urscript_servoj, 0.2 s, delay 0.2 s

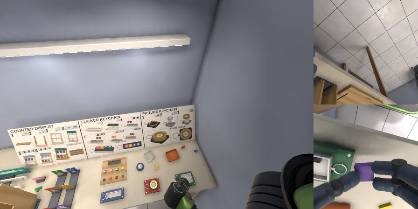R joints -38 -32 119 -43 -91 -67, 289 -168 871, 20 4 -98, -35 94 -3, 13, tips 0 -15 130, 12 15 131, -12 15 131. L joints 75 -20 125 -42 -69 -110, 93 581 976, 1 34 -94, -74 63 22, 126, tips 0 75 145, 12 -74 147, -12 -74 147. Torso joints 741. Base. Camera 112 -14 1751, 71 -13 -69, -18 -98 0
servoj([-0.6658, -0.5509, 2.0692, -0.7500, -1.5828, -1.1751]) # right
rq_move(228) # right
set_thumb([0.000, -0.015, 0.130]) # right
set_index([0.012, 0.015, 0.131]) # right
set_middle([-0.012, 0.015, 0.131]) # right
servoj([1.3157, -0.3459, 2.1845, -0.7289, -1.2125, -1.9129]) # left
rq_move(0) # left
set_thumb([0.000, 0.075, 0.145]) # left
set_index([0.012, -0.074, 0.147]) # left
set_middle([-0.012, -0.074, 0.147]) # left
set_torso([0.741])
set_base([0.000, 0.000, 0.0000])

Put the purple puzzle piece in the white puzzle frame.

servoj([-0.1570, -0.4028, 1.9851, -0.7607, -1.5747, -1.4136]) # right
rq_move(255) # right
set_thumb([0.000, -0.012, 0.128]) # right
set_index([0.012, 0.013, 0.130]) # right
set_middle([-0.012, 0.013, 0.130]) # right
servoj([1.3131, -0.3460, 2.1847, -0.7307, -1.2141, -1.9111]) # left
set_base([0.000, 0.000, -0.0001])
